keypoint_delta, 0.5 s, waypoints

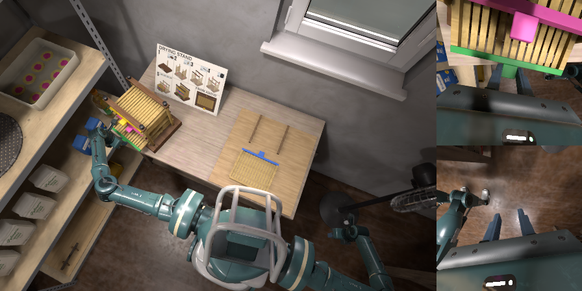R 597 1373 26, -11 99 -4, 99 10 -10, 36. L -514 1262 504, 19 95 24, 79 0 -62, 29. Base. Camera 1850, 0 93 36, 100 0 0

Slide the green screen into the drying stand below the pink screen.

R500500500 L501501501511500488486500508 B500500500
